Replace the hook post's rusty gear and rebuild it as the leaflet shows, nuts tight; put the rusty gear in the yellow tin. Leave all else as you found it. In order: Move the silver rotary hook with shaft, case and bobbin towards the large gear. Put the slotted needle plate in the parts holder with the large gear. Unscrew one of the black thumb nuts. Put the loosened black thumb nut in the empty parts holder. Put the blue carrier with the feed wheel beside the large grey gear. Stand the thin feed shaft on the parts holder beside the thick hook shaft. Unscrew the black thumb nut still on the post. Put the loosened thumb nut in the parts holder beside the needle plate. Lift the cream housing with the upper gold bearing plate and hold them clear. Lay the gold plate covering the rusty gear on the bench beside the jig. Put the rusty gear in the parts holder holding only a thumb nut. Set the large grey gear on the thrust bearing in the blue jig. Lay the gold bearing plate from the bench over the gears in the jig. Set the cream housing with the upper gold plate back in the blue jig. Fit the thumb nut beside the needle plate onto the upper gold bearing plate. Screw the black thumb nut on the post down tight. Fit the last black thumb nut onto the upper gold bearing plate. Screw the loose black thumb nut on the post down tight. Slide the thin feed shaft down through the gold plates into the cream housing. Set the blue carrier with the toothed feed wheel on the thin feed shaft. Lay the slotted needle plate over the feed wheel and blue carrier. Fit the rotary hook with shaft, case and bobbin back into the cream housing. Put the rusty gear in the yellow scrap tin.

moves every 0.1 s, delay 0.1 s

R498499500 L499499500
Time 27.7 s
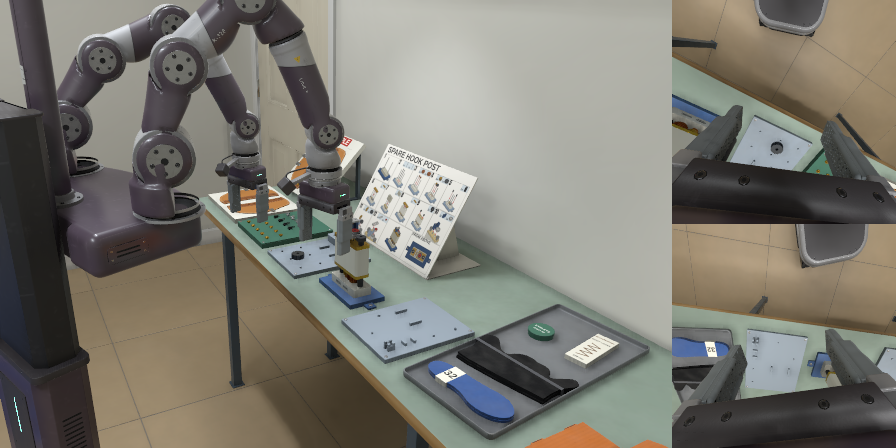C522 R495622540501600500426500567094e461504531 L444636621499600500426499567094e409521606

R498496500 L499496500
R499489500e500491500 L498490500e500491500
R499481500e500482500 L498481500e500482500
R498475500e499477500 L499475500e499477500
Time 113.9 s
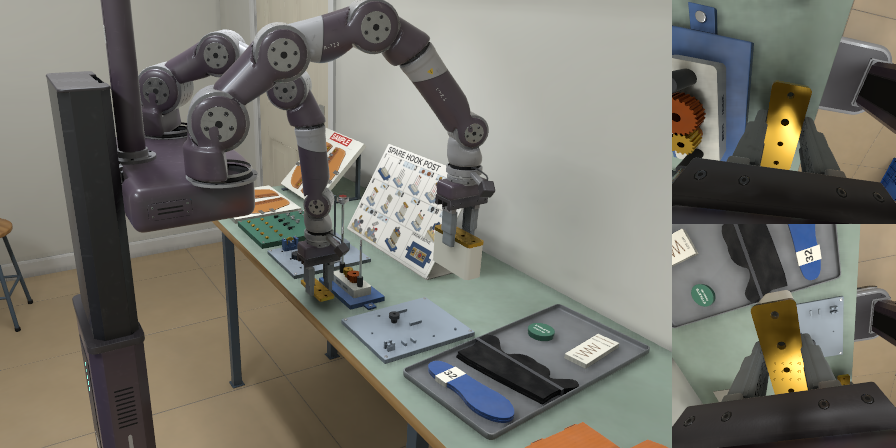C522 R563622546501600501413501451039e513516537 L489680598499600500412499452039e473555599

L498511501
L499504501
L499501500500499500513
hold
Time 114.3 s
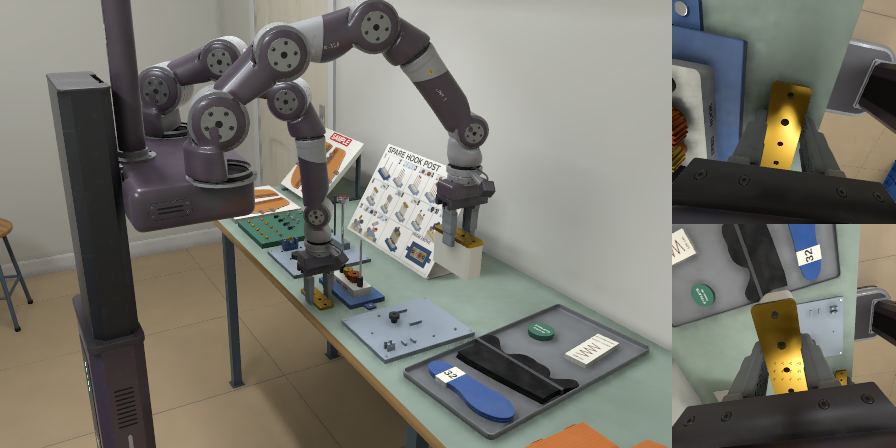C522 R563622546501600501413501451039e513516537 L489683598499600500412499452052e473559599

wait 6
L499499500
hold
hold
hold
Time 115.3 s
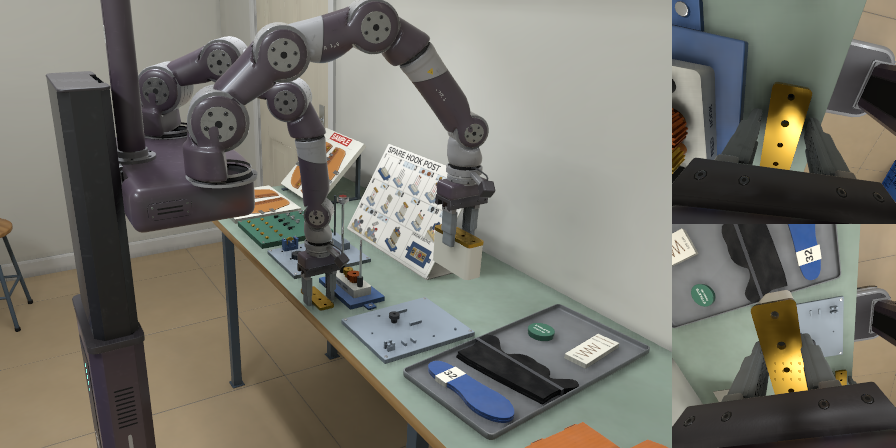C522 R563622546501600501413501451039e513516537 L489684598499600500413499451052e473559599

L499491501
L501481501
L503469502
L505460504
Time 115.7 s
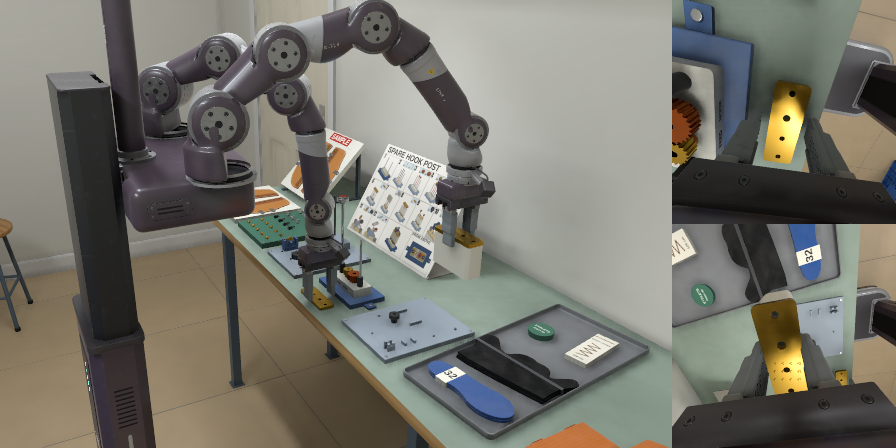C522 R563622546501600501413501451039e513516537 L491674599499600500413499451052e473552600

L515459510
L527466516500500500494
L535480520
L537492522
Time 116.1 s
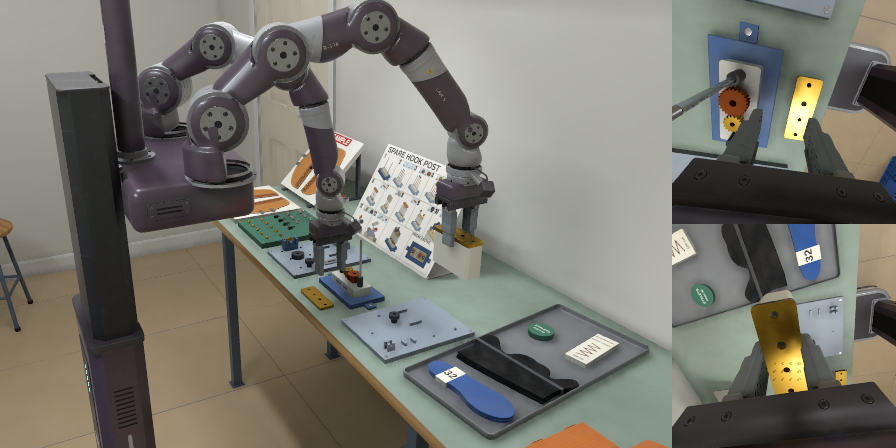C522 R563622546501600501413501451039e513516537 L500663604499600500413499451046e473542605

L529498518
L520499512
L509499506500500499500
hold
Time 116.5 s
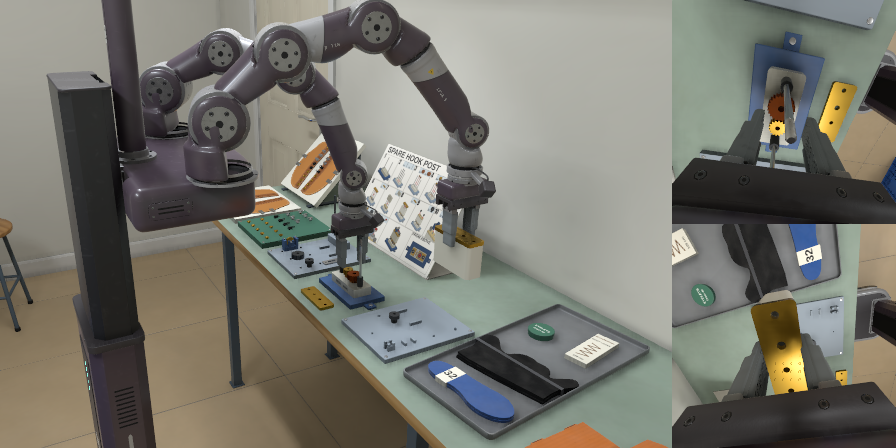C522 R563622546501600501413501451039e513516537 L510663610499600500413499451046e475546609

hold
hold
hold
L499507500
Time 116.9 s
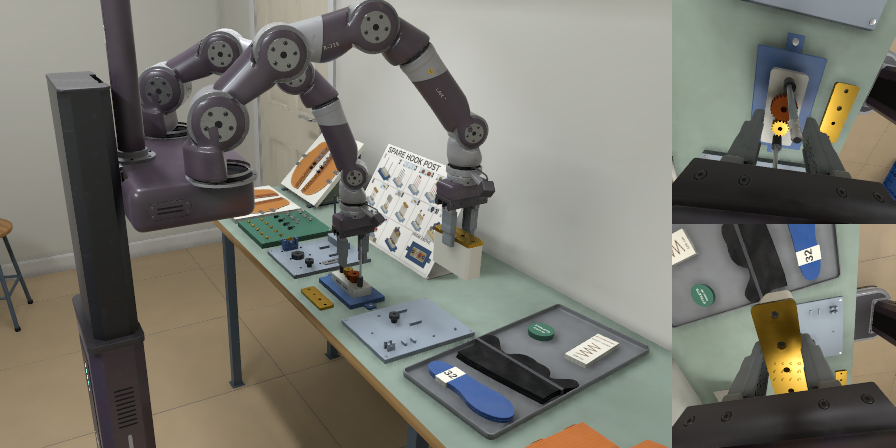C522 R563622546501600501413501451039e513516537 L510663610499600500413499451046e475546609

L499515500500501500500
L498518500
L498516500
L498509500
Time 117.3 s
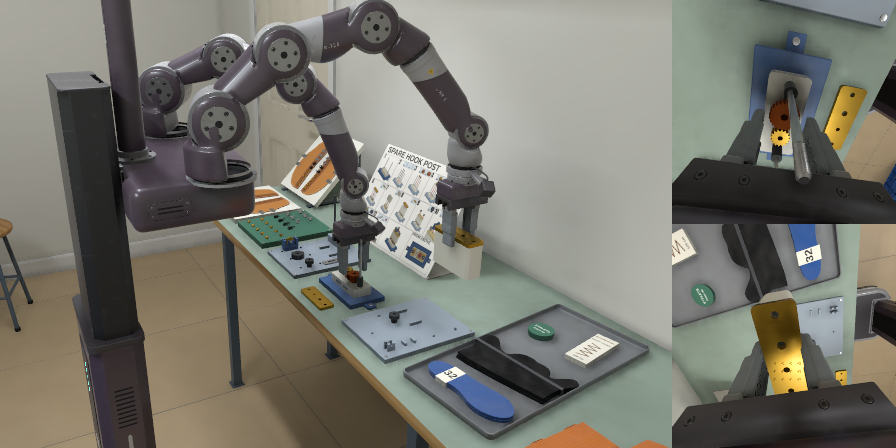C522 R563622546501600501413501451039e513516537 L510670610499600500412499452046e476552609

hold
L499499501
hold
hold
L499498500500500500460
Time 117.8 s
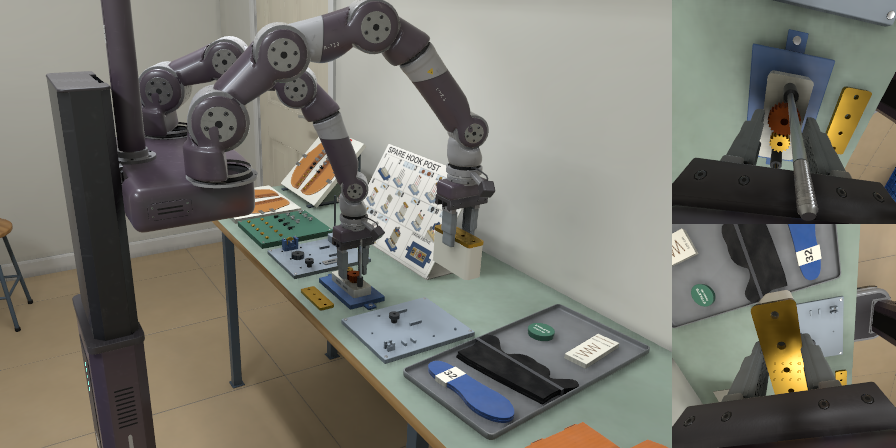C522 R563622546501600501413501451039e513516537 L510671610499600500412499452046e476553609

L498498500500500500460
L498499500500500499465
hold
hold
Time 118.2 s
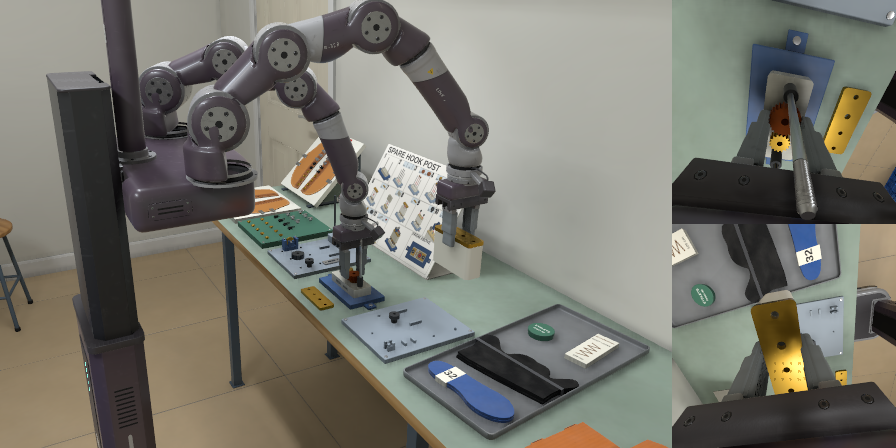C522 R563622546501600501413501451039e513516537 L510671610499600500412500452034e476553609

hold
L498490500
L497481499
L488476495
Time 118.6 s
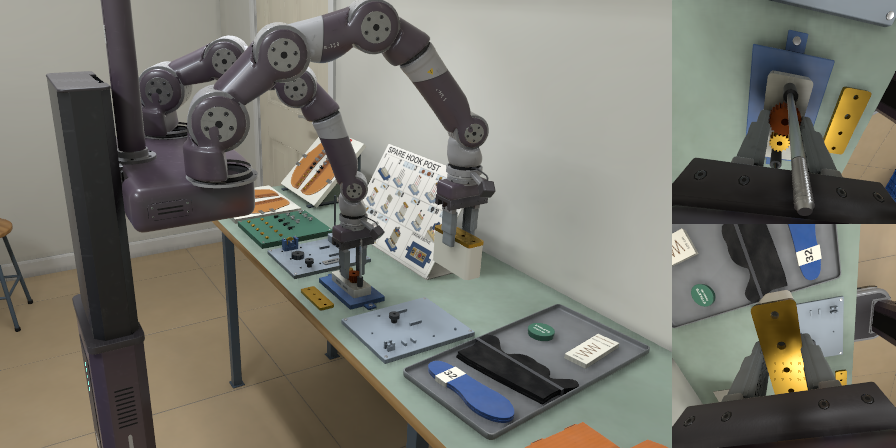C522 R563622546501600501413501451039e513516537 L510669610500600500412500452034e476549608

L475478488
L464487478
L462496469500500501500
L481501458
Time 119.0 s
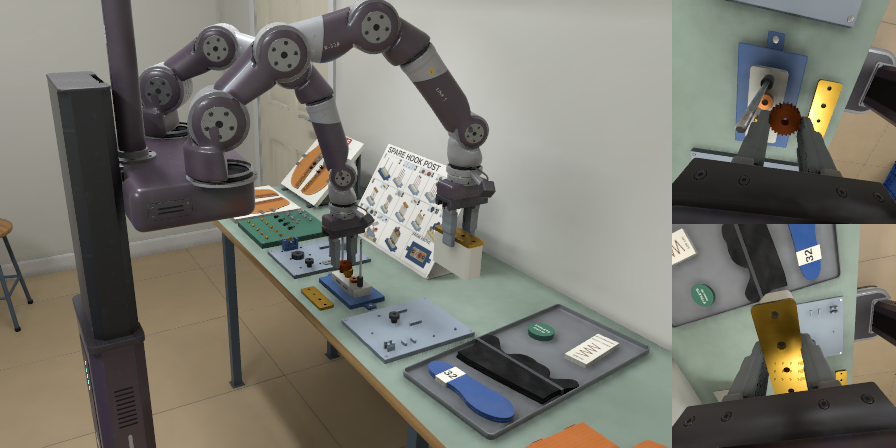C522 R563622546501600501413501451039e513516537 L500662603500600500412500452034e472540602

L506501451
L522503448
L528506449
L529514453
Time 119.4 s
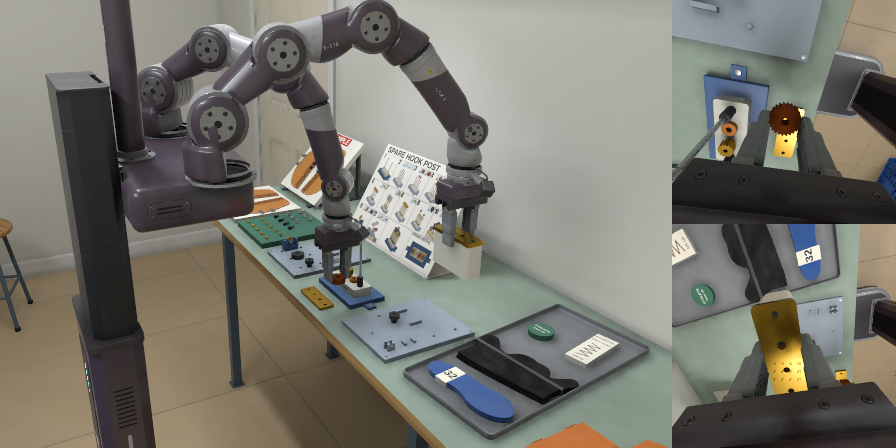C522 R563622546501600501413501451039e513516537 L503663583499600501412499452034e472546588

L527523459
L519529471
L511530484
L504523494
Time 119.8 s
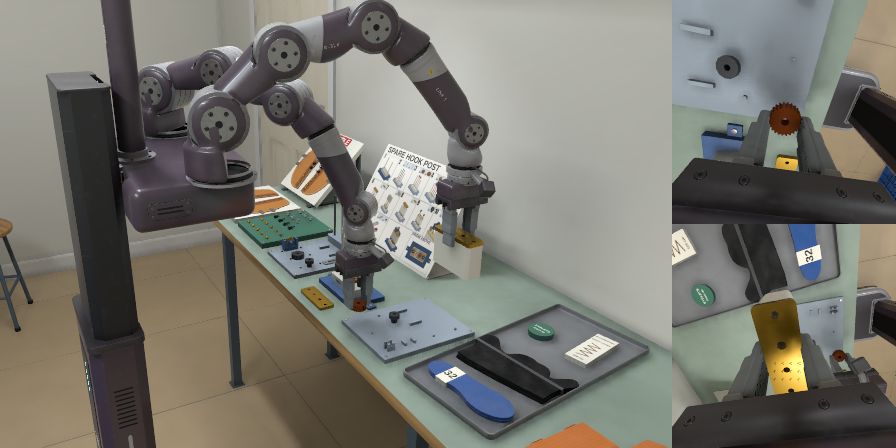C522 R563622546501600501413501451039e513516537 L514674568498600501412499452034e473564582

L500514499499500499500
L500506500
L499502501499500500512
hold
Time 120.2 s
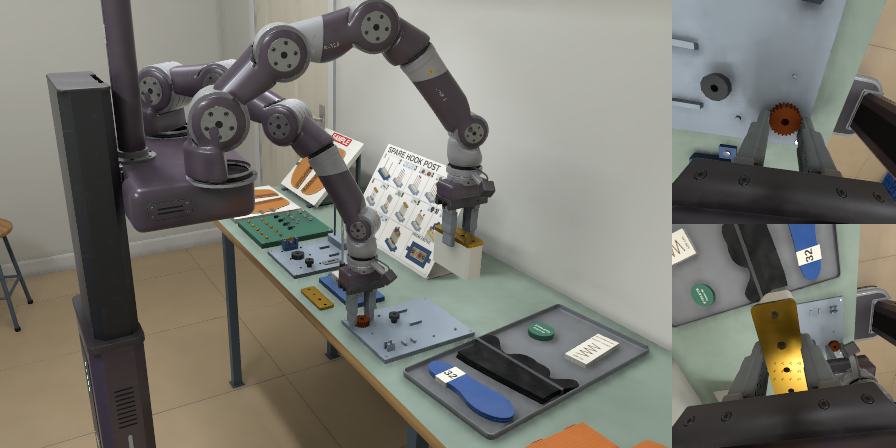C522 R563622546501600501413501451039e513516537 L515679567499600500412499452034e473569582

hold
L499499500500500499500
hold
hold
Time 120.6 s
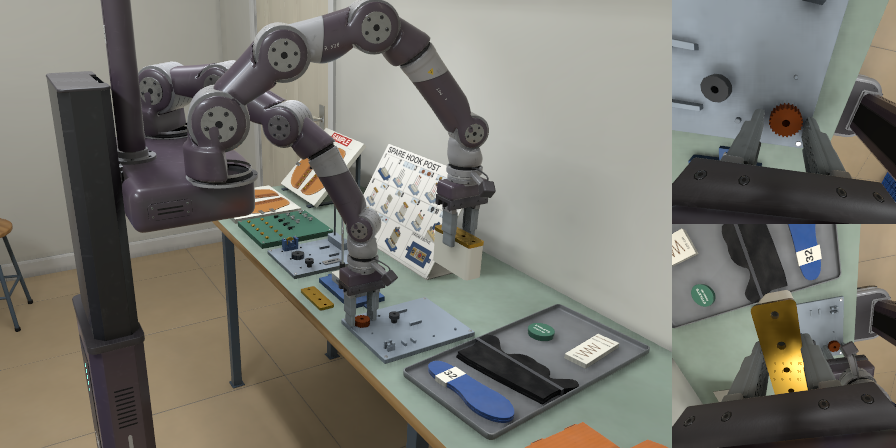C522 R563622546501600501413501451039e513516537 L515680567499600500412499452046e473569582

hold
L498498501
hold
L498497501
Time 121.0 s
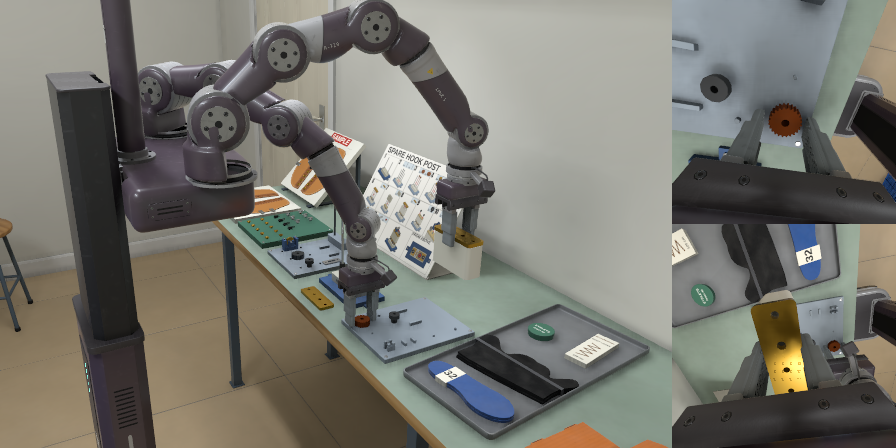C522 R563622546501600501413501451039e513516537 L515679567499600500412499452046e473569582

L498491500
L498482501
L492472508
L484469517
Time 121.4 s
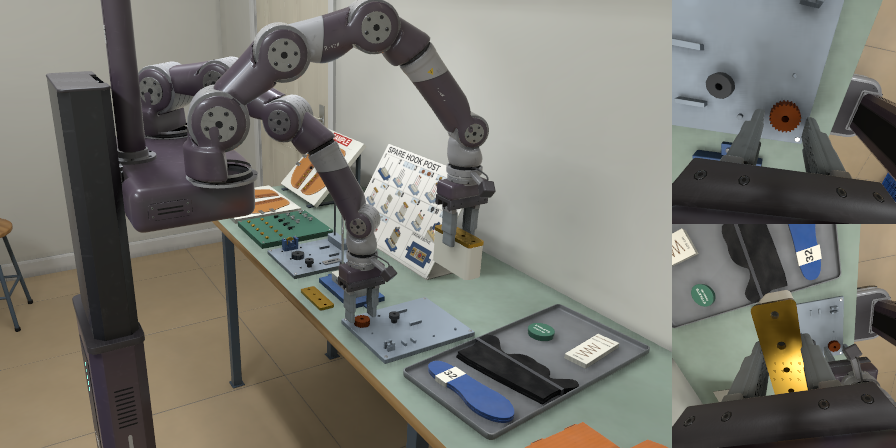C522 R563622546501600501413501451039e513516537 L514675568500600500412499452046e473561582

L474477529
L466489538
L465496544
L467497547
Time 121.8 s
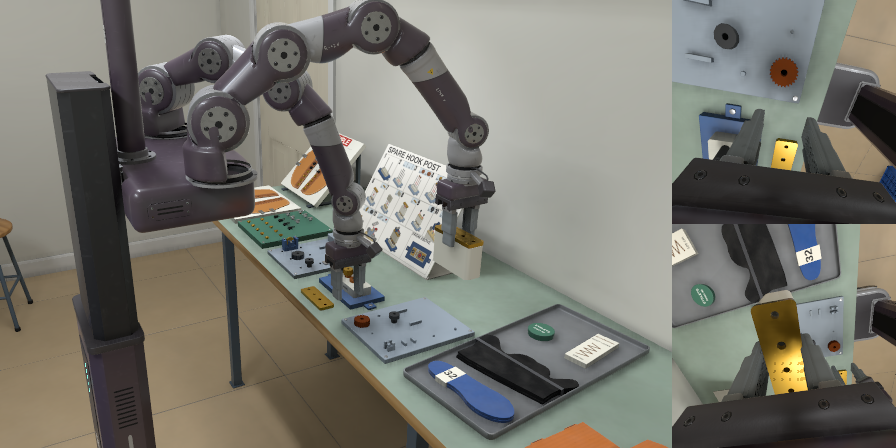C522 R563622546501600501413501451039e513516537 L503667580500600499412500452046e472547590

L469498550
L471499550
L471500551
L472500550502500500500
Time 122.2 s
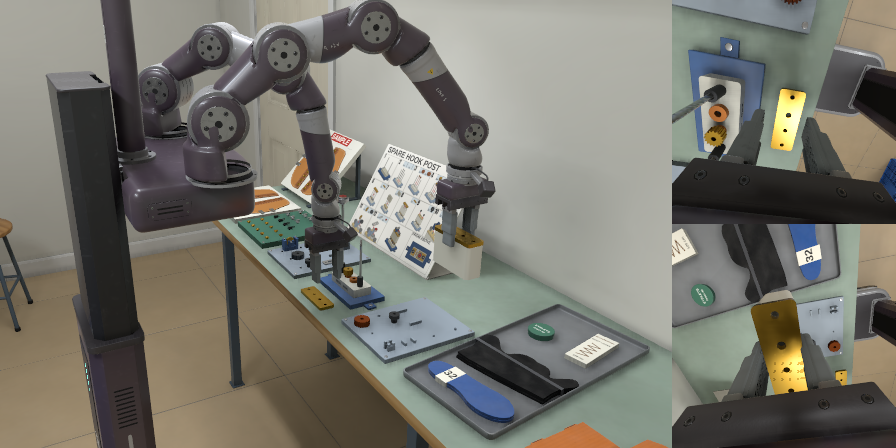C522 R563622546501600501413501451039e513516537 L491667600499600499412499452046e471542604

L472500550
L472500550501501500500
L475500551500507501500
L479500552500516501500
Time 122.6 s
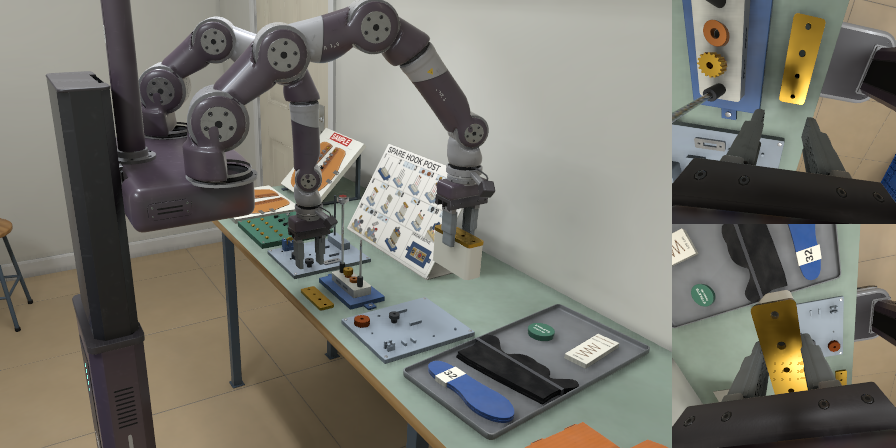C522 R563622546501600501413501451039e513516537 L480667620500600500411500453046e469541620

L485501551500527500500
L490501550500535500500
L494501546501539500500
L496502541501539500500
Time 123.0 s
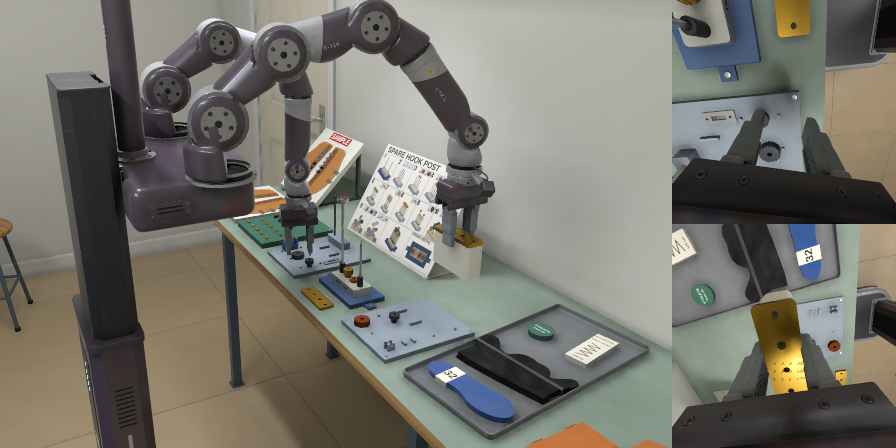C522 R563622546501600501413501451039e513516537 L474667640499600499400499493046e467541639

L498502537501538500500
L498503534501535500500
L498505526501527500500
L498507516501516500500
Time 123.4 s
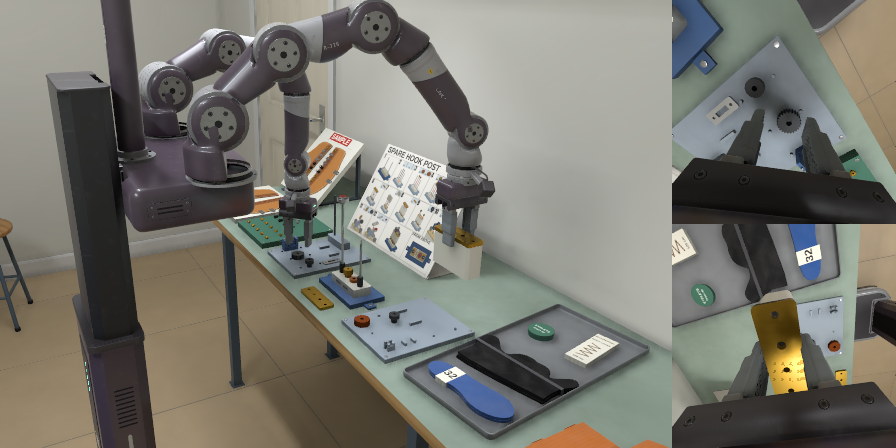C522 R563622546501600501413501451039e513516537 L473669655499600500410500543046e466543651

L498505507500507500500
hold
hold
L499499500501500500500
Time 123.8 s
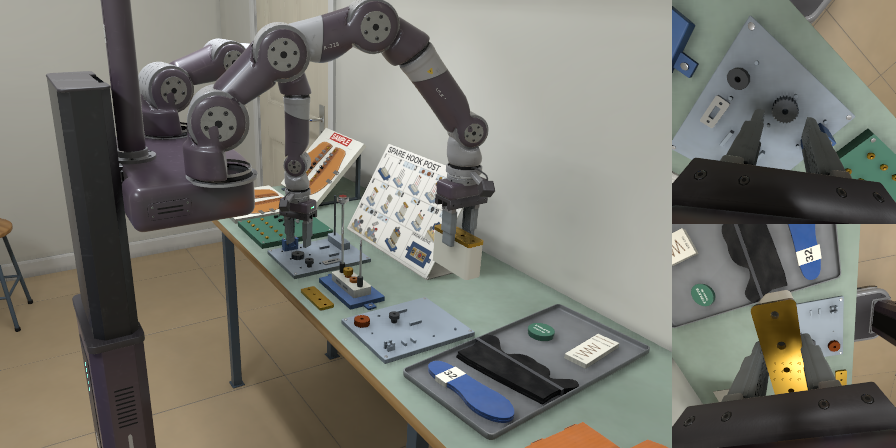C522 R563622547501600501413501451039e513516537 L473671658499600500414499552046e466544652

L498499500
hold
hold
L497508501
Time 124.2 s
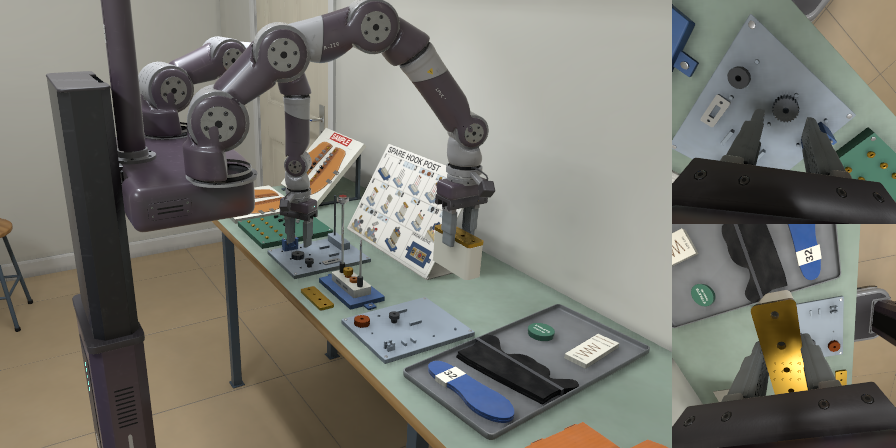C522 R563622546501600501413501451039e513516537 L473670658499600500414499552046e466544652

L497517502
L497520501
L498517500
L498510500500500499500
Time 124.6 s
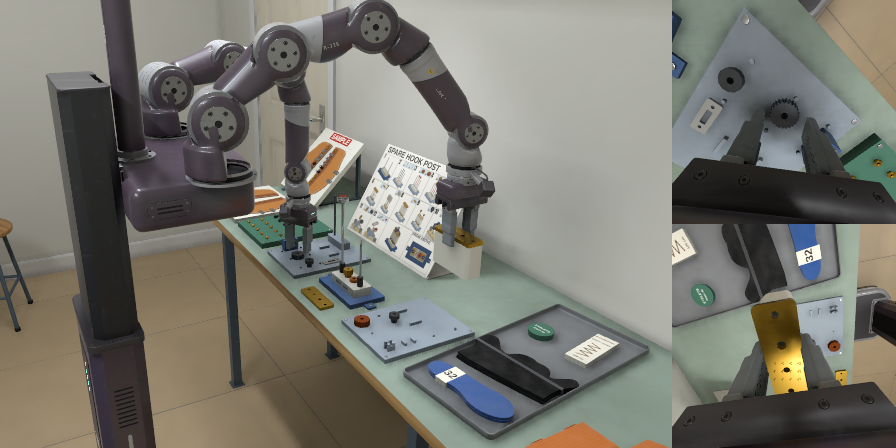C522 R563622547501600501413501451039e513516537 L473677658499600500414499552046e466552652

hold
hold
hold
hold
L498499499500500500460
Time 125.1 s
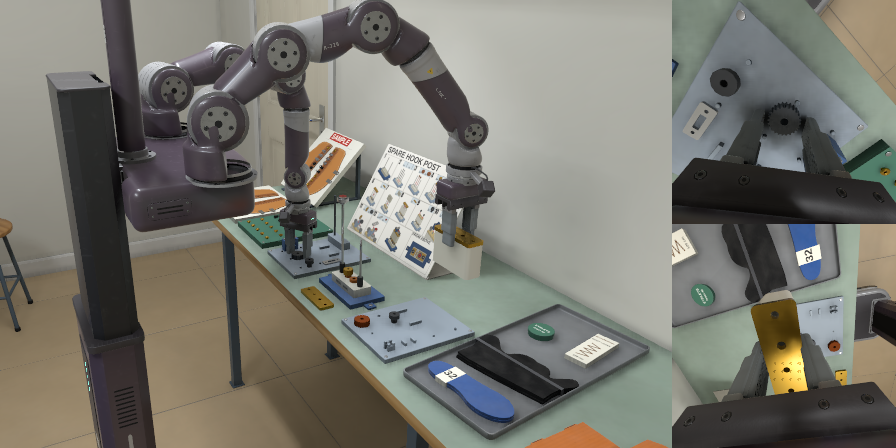C522 R563622546501600501413501451039e513516537 L473679659499600500414499552046e465553653

L498499499500500500460
L498500500500500500460
hold
hold
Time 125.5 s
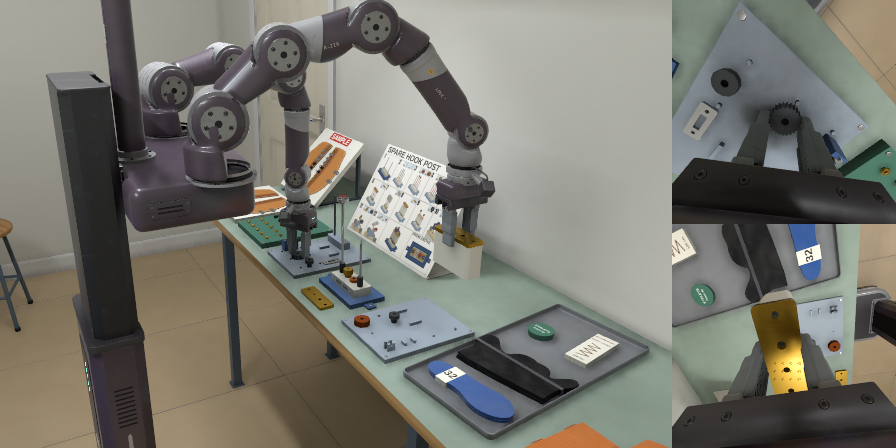C522 R563622546501600501413501451039e513516537 L473679659499600500414499552034e466553653

hold
L497491499
L498482497500498500500
L500473490500490500500
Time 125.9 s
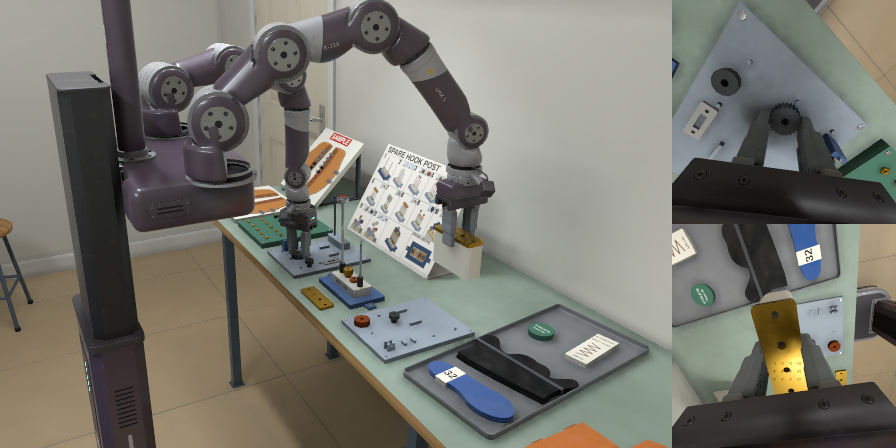C522 R563622547501600501413501451039e513516537 L473677659499600500414499551034e466549652

L500470479500479500500
L501475470500469500500
L501484464500463500500
L501490461499461500500
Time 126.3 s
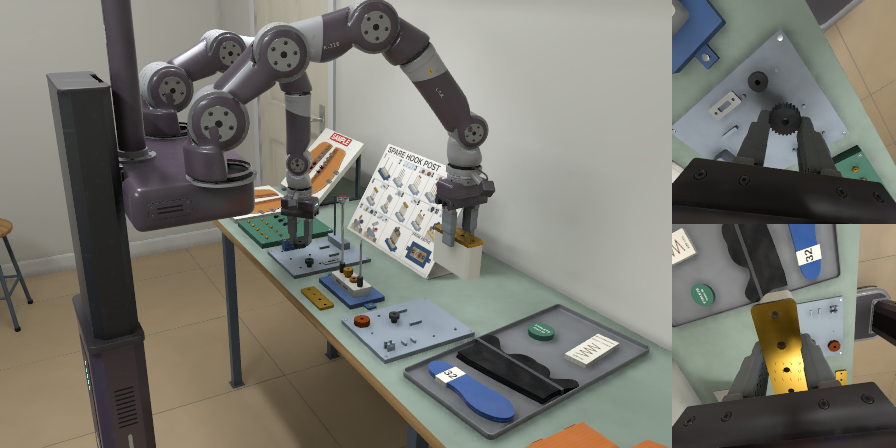C522 R563622546501600501413501451039e513516537 L475666650499600500402499520034e467540642

L503490460499460499500
Re501500500 L506491457500463499500e508492462
L509492452500467500500e507493456
Re501500500 L514495448500477500500e509498454
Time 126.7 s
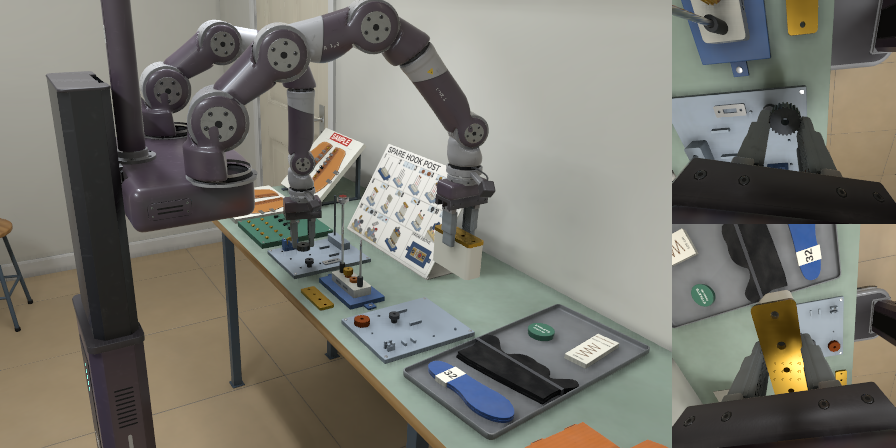C522 R563622547501600501413501451039e513516537 L478663632499600500406500466034e469536626

Re502499500 L518497448500489500500e510501455
L522498448500496500500e508502455
R498496501e501500500 L525499452e505505459
L534500465
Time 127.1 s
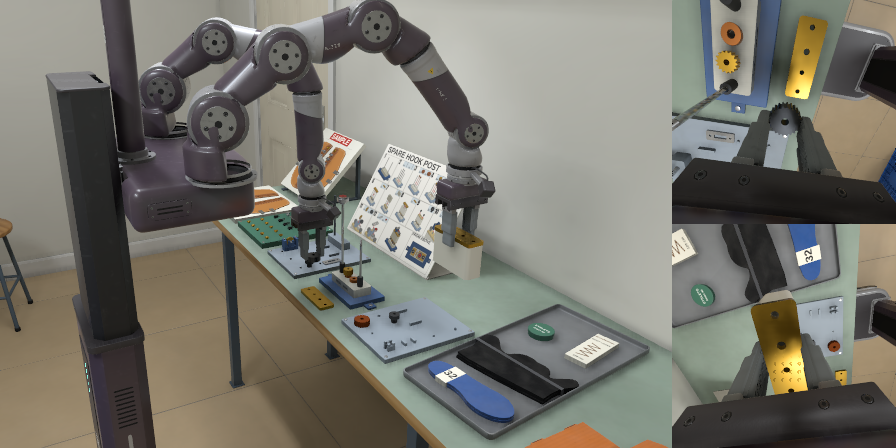C522 R563622546501600501413501451039e514516537 L487662611499600501412499452034e473537608

L542499483499500499500
L545499502
L541501515
L527507514
